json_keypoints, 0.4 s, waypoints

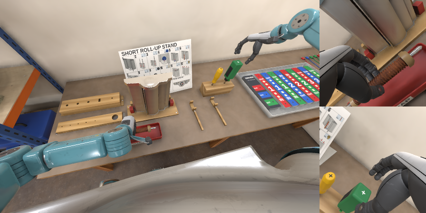R 540 -552 265, 4 9 -100, 100 0 4, 66, tips 15 6 124, 24 87 125, 6 87 125. L 350 55 93, 1 0 -100, -100 4 -1, 17, tips 15 -29 124, 23 -62 125, 6 -62 125. Base. Camera 119 -17 623, 53 -13 -84, -24 -97 0
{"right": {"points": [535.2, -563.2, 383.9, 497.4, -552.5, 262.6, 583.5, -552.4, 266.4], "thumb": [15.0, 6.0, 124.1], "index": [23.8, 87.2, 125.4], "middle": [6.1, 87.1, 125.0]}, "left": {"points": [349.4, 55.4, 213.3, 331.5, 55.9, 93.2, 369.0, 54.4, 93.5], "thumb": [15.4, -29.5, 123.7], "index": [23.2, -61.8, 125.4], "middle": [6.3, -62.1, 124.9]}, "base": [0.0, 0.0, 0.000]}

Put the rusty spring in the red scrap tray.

{"right": {"points": [535.1, -563.3, 383.9, 497.3, -552.6, 262.6, 583.5, -552.5, 266.4], "thumb": [14.8, 6.2, 124.1], "index": [23.6, 87.7, 125.3], "middle": [6.1, 87.0, 125.0]}, "left": {"points": [349.9, 57.0, 192.0, 339.5, 57.0, 72.0, 362.1, 56.1, 72.1], "thumb": [17.5, -52.8, 115.1], "index": [21.5, -49.3, 121.1], "middle": [5.5, -50.9, 119.8]}, "base": [0.1, 0.0, 0.000]}
